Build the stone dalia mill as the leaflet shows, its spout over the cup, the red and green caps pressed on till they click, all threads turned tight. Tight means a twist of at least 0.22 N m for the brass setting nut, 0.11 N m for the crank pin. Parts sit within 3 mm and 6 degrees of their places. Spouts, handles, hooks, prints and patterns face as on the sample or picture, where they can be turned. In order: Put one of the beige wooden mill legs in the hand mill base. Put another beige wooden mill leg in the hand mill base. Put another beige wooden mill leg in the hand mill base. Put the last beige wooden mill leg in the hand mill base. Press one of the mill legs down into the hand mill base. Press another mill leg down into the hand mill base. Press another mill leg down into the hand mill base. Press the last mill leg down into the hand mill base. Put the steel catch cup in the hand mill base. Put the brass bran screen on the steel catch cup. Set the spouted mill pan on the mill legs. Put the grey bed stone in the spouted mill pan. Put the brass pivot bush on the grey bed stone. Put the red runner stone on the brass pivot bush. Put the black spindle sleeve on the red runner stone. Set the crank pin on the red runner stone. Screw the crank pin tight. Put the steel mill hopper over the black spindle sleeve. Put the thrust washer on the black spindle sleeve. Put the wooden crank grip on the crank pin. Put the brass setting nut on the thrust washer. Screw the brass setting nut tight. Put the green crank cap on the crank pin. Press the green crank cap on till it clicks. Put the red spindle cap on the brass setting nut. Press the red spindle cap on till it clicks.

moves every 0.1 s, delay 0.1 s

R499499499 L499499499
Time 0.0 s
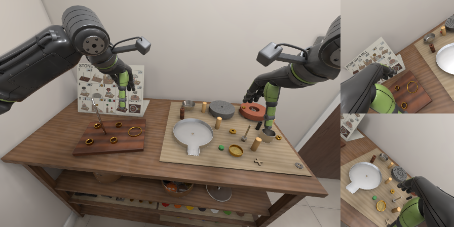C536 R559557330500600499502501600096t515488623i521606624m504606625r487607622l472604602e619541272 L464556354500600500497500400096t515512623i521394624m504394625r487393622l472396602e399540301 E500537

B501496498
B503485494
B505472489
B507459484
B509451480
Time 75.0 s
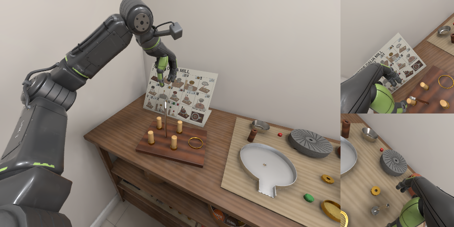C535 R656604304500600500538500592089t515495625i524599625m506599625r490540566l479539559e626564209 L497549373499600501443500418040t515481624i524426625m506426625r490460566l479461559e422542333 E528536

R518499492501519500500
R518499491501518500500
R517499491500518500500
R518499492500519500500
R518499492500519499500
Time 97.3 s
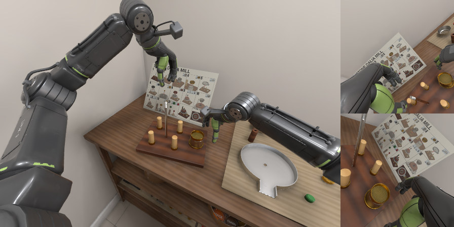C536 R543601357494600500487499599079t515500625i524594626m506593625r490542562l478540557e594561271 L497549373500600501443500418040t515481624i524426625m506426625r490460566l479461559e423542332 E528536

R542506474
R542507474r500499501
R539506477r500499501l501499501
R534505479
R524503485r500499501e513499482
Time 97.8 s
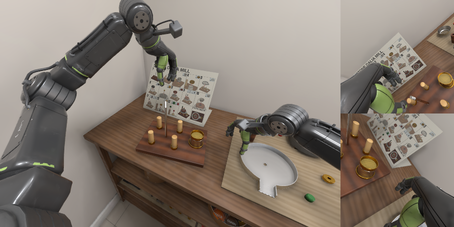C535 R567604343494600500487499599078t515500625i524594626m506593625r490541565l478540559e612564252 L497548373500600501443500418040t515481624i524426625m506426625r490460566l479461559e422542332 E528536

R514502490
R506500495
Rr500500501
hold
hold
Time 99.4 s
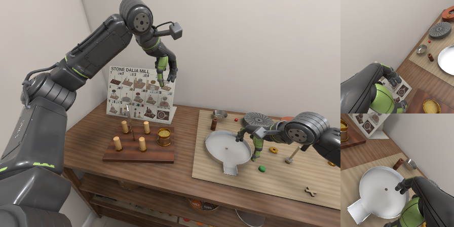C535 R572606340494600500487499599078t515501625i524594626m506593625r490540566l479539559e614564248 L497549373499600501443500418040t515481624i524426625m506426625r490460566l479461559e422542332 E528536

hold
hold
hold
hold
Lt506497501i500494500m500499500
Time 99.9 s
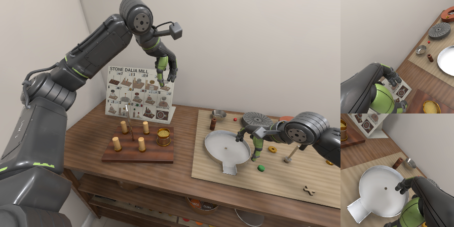C535 R572606340494600500487499599078t515501625i524594626m506593625r490540566l479539559e614564248 L497549373499600501443500418040t515481624i524426625m506426625r490460566l479461559e422542332 E528536

Lt530483498i501481500m500488502r500501508l500500502
Lt549462485i502451489m500456500r498488538l500500516
Lt547443467i502443477m499435487r493444554l491475542
Lt519436456i501457477m498438475r492401526l482432535
Lt490448462r495412498l480420509
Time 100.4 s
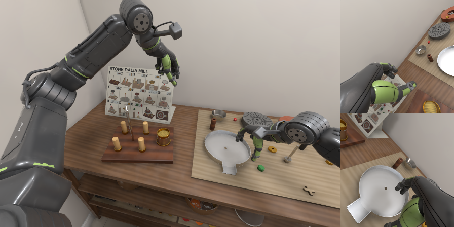C535 R572606340494600500487499599078t515501625i524594626m506593625r490540566l479539559e614564248 L497549373499600501443500418050t564448612i526381617m506384626r488449605l479460579e422542332 E528536

Lt484470477i500492492r498450481l485442486
Lt489489493i501494493m500495495r500485489l497476484
Lt495498500r500493493l501492493
Rt507503501i500504499m500501500 Li500497497r500496495
Rt533521499i501517495m500510500r500498506l500500502 Lt498499500r500497496
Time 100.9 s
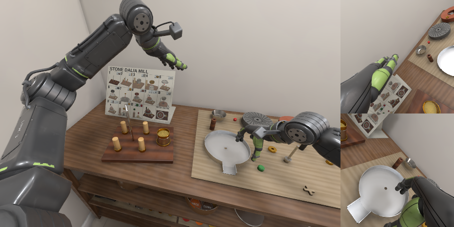C535 R572606340494600500487499599078t515501625i524594626m506593625r490540566l479539559e614564248 L497549373499600501443500418030t557397575i527357597m505347602r483358601l459379587e422542332 E528536

Rt554548486i501531488m500528498r498510535l500500516 Lt500499499
Rt550571467i502537480m499548486r494552553l491524542
Rt516579454i501530480m498543483r493597530l482567535
Rt490560461i501517486m498527484r494594496l480578511
Ri500508492m499510491l485558487 Lt501500500
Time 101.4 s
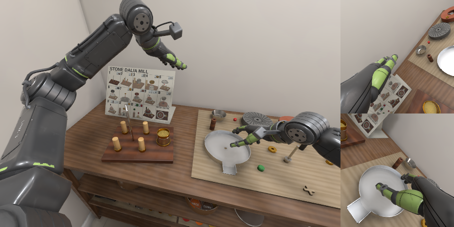C535 R572606340494600500487499599052t577569597i526633607m505639615r484587621l472561601e614564248 L497549373499600501443500418030t556396575i527356597m505347602r482355597l460377585e422542332 E528536

Rt489513491i501505494m500507492l497522486
Rt493505497r500505495l501508493 Lt499500500
R500498499500502502500t495502501m500504496r500502498l502505495 L503501498498499499500t497499500
R501498499499506505500t497501500i500501499 L507505498496497497500
R501497500499510507500 L513509499492495494500t496499500
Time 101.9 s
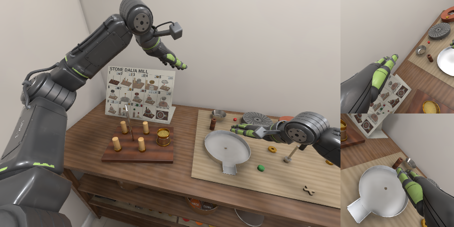C535 R572606340492600500489499599029t556603575i527643597m504653602r482644598l460622586e614565248 L498550373501600499444499417030t555396574i527356597m505347602r482355597l460377585e423543333 E528536

R501496500498513509500 L518513499489493491500t501500500
R501495500498514511500 L521515498488492490500
R502495500498515512500 L521516498487491490500
R502496500498514511500 L520516498488491490500
R501496500498514511500 L521516498488491490500
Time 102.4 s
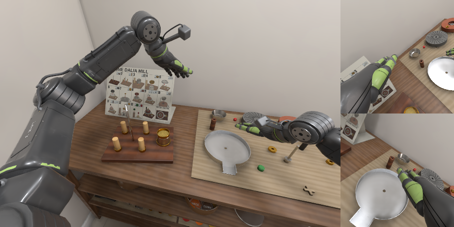C535 R572604340476597500512503599029t556604574i527644596m504653602r482644597l460623585e615566247 L507557372516597481454490412030t555396574i527356597m505347602r482355597l460377585e426546334 E528536

R501496500498515511500 L520516498487492490500
R501496500498515511500 L520517498487492490500
R501496500498514511500 L520517497487491490500
R500496500498514511500 L520516497488491490500
R500496499498514511500e501501498 L520516497488492490500
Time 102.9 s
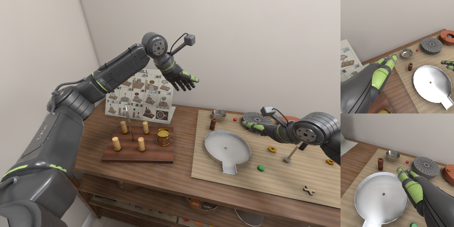C535 R572602341455589507539513591029t556604574i527644596m504653602r482644597l460623585e615569246 L520567370539583461466473410030t555396574i527356597m505347602r482355597l460377585e430555336 E528536

R501495499498515511500e501501498 L520517497488492489500
R501495500498515511500e501501498 L520518497488491489500
R500497500498514511500 L520518497489491489500
R500497499498514511500 L520517497489492488500e501516499
R501496499499514511500 L520517497489492488500
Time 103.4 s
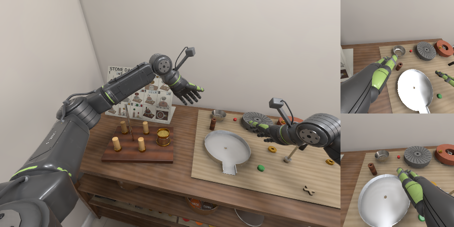C535 R571600342441579518558526577029t556604574i527644596m504653602r482644597l460623585e616569244 L532576369561563452473459413030t555396574i527356597m505347602r483355597l460377585e431564336 E528536

R500496499501514510500 L520517497489491489500
R499496499503514510500 L521518496489491488500
R499496498505515510500 L521518496489491488500
R500497498506515510500 L520518496489492489500
R500497498507514510500 L520518496489492489500
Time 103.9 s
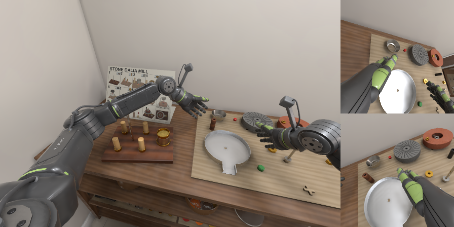C535 R571598343435565539571536561029t556604574i527644596m504653602r482644597l460623585e617574240 L544585367579537452476446419030t555396574i527356597m505347602r483355597l460377585e433574335 E528536

R499497499506514510500 L520519496489491488500
R499497499506515510500 L516517496492493491500
R498497499506515510500 L509514497496496495500
R498497498506515510500e498511497 L503509499
R498496499506515510500
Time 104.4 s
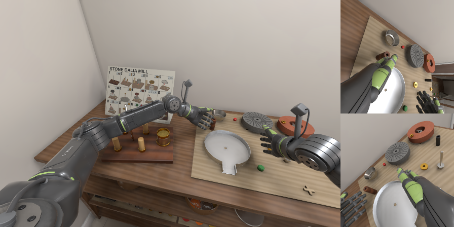C535 R570596344438547563578543545029t556604574i527644596m504653602r482644597l460623585e616580237 L552593366589517457476438425030t555396574i526356597m505347602r483355597l460377585e435582333 E528536

R498497499506514510500 L500499499500500500500
R498497499506514510500
R497497499506515510500
R497497499506515509500e485526504
R497499499506514509500e481531504 L499499499
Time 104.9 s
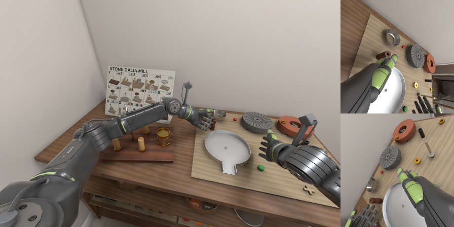C535 R570594344451529582580554528029t556604574i527644596m504653602r482644597l460623585e612590238 L552594366589517457476438426030t555396574i526356597m505347602r483355597l460377585e436582333 E528536

R497500499506514510500e478532504
R498502499505512508500e479527504
R498504500503508505500
R499504500502504503500e490512501
hold
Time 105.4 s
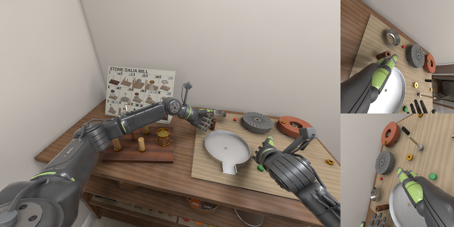C535 R570595345466517592577562517029t556604574i527644596m504653602r482644597l460623585e604601239 L552594366589517457476438426030t555396574i526356597m505347602r483355597l460377585e436582333 E528536

R500500499
hold
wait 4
R499499499
hold
hold
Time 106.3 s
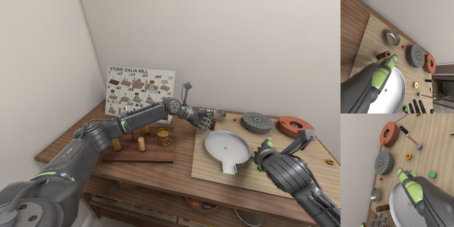C535 R570595345467516593576563517029t556604574i527644596m504653602r482644597l460623585e603603239 L552594366589517457476438425030t555396574i526356597m505347602r483355597l460377585e436582333 E528536

R500500499
R500503500499499500500 L500503498500500499500
R500507500499499501500e494508497 L500507498
R500512500499499501500e489516495 L501512499
R499516499e486519494 L501515499
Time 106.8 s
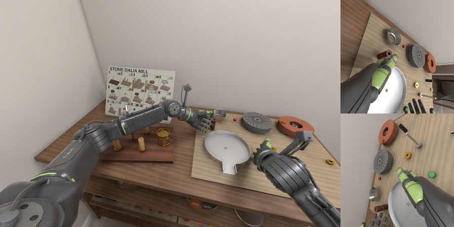C535 R570598346465517592575563517029t556604574i527644596m504653602r482644597l460623585e600606238 L552597366589516457475438426030t555396574i527356597m505347602r483355597l460377585e436584333 E528536

R499516499e487517494 L501516498499500500500
R499513500e489513495 L500513498
R499508500e491510497 L500508497
R499504500e492508499 L501504497
R497500501501500501500e491507501 L503500495500501499500
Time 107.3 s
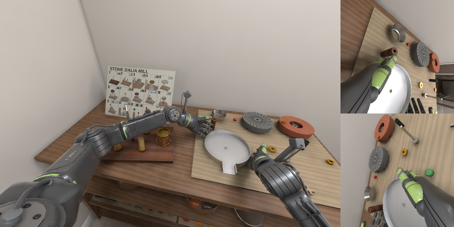C535 R569605346465517592575563517029t556604574i527644596m504653602r482644597l460623585e595613236 L553603366589516457475437426030t555396574i526356597m505347602r483355597l460377585e436587332 E528536

R494498503e489507502 L506499493499501499500
R492498505502499502500r500499501e487507504 L509498489498502498500r500501502
R489498507503498503500r500499502e486508504 L512499485497502498500r499501502
R488498507503498503500r499499502e486508504 L512499484497502497500r499502503
R488498507504498504500e486508503 L512499484496503497500m499501501r498504505l499505506
